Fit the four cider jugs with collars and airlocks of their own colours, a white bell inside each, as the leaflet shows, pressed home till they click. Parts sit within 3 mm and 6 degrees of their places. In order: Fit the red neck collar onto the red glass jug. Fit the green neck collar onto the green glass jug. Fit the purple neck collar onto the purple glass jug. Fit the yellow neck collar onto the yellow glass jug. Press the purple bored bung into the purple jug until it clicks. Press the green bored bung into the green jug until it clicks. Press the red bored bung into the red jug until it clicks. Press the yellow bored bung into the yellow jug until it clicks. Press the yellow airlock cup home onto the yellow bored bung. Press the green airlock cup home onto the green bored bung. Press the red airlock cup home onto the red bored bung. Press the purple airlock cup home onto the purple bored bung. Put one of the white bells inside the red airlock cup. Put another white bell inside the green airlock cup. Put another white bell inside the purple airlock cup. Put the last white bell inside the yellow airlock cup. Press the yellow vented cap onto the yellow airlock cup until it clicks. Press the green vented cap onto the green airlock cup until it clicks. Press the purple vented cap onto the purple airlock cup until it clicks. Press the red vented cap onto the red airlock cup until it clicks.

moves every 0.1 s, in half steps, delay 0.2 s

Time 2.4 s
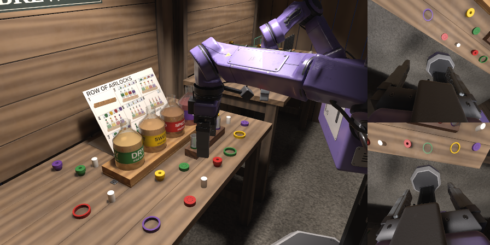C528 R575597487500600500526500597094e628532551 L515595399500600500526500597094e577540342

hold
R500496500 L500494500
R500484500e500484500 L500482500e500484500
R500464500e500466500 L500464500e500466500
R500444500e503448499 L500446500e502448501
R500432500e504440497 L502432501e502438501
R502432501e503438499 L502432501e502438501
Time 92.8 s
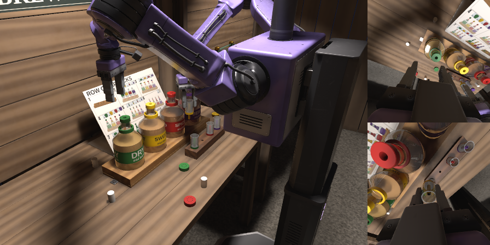C528 R503613508500600500597500526034e564514545 L442587460500600501534499594056e474513384

R409376483e475484459
R403382480e463490452
R397400475e449500444
R393424470e436512439
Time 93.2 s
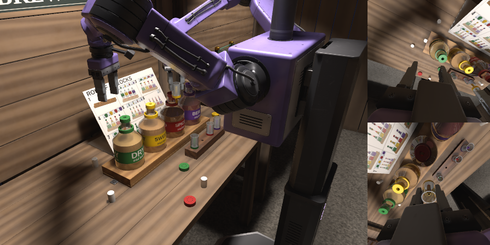C528 R489594506501600500597499526034e561511539 L440585457500600500535500594056e474514381

R394464464e425530438
R401500463
R423528469 L500500500
R448542478
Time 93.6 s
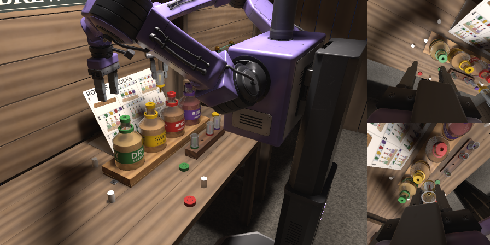C528 R472585501501600500597499526034e551514530 L440585456500600500535500594056e474514381

R474536490
R489526496
hold
R500506500
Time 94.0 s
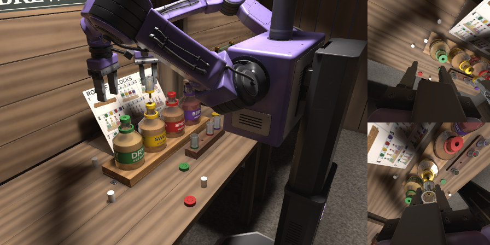C528 R467590499501600500597499526034e545519526 L440585456500600500535500594056e474514381

hold
hold
hold
hold
R501512503
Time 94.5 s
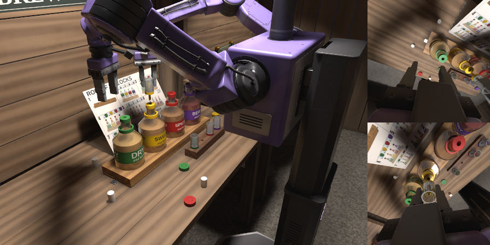C528 R467591499500600500597500526034e545519526 L440585456500600500535500594056e474514381

R501526503
R500534504
R499534502
hold
R500512500
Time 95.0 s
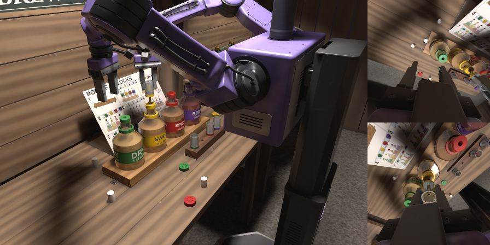C528 R467595499501600500597499526034e544520526 L440585456500600500535500594056e474514381

hold
hold
hold
R500510500
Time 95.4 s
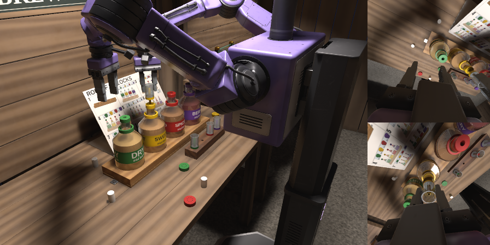C528 R467597499500600500597500526034e544521526 L440585456500600500535500594056e474514381

R500522500e496512507
R500532500e493516508
R500538500e493518508
R500536500
R502532501
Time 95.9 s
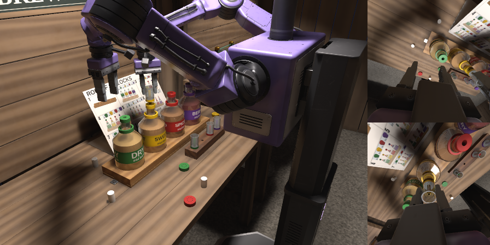C528 R467601499500600500597500526034e543523527 L440585456500600500535500594056e474514381

R502528501
R500528500
R500530500
hold
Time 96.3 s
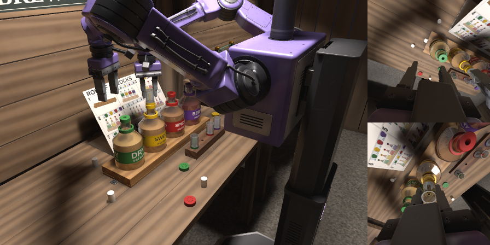C528 R467602499499600500597501525034e543523527 L441585456500600500535500594056e474514381

hold
hold
R500528500500498500500
hold
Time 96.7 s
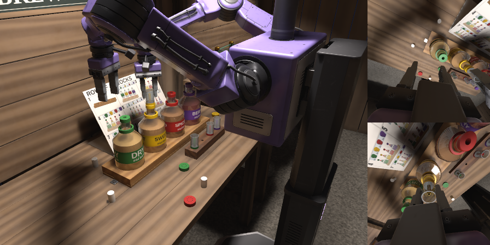C528 R467602499500600500597500526034e542524527 L441585456500600500535500594056e474514381

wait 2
R500516500
R500506500
R500500500
R500496500
hold
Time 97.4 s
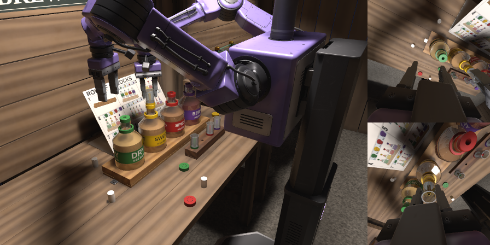C528 R467602499500600500597500526034e543523527 L440585456500600500535500594056e474514381

hold
hold
R502496501500500500513
hold
hold
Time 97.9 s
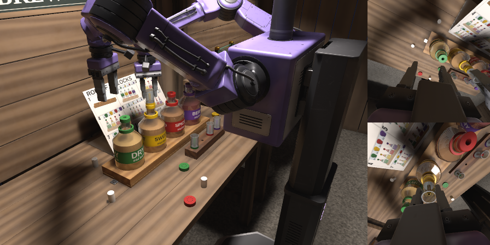C528 R467602499500600500597500526039e543523527 L440585456500600500535500594056e474514381

hold
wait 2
R500498500
R500484500
R500466500 L502500501
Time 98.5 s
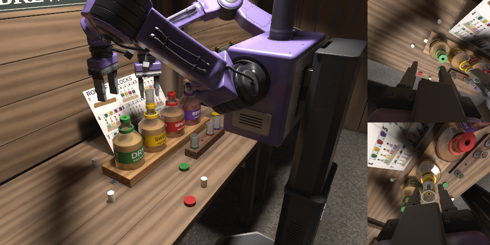C528 R467602499500600500597500526047e543523527 L440585456500600500535500594056e474514381

R499452502e509486500 L514506508
R502446508e513484505 L533516518500502500495
R505446532500496500500e519488520 L564536533500504500500
R512446561500490500500 L587554549500508500500
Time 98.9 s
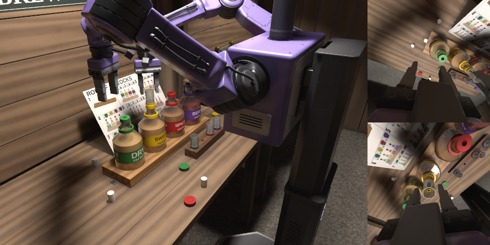C528 R467596499500600500597500526047e544521527 L441586457500600500535500593051e474514382

R514444595500486500500 L606568557500510500500
R520444616500482500500 L615574561500512500500e495490559
R522442629500480500500 L618576563500512500500e494492568
R524440634500480500500 L620578564500512500500e495494579
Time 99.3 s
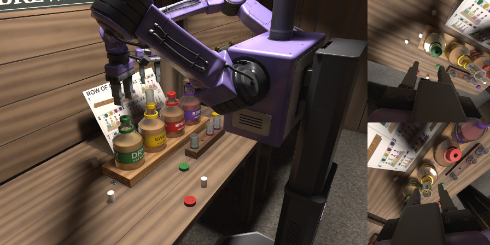C528 R469588510500600500595500532047e549519532 L455594465500600500540500592051e474512388

R525438633500478500500 L621580563500512500500e498496590
R525438628500480500500 L621580563501512498500e500500598
R523444607501484498500 L620580564503512499500e504504608
R519454581501488498500 L620580564503512499500e509508615
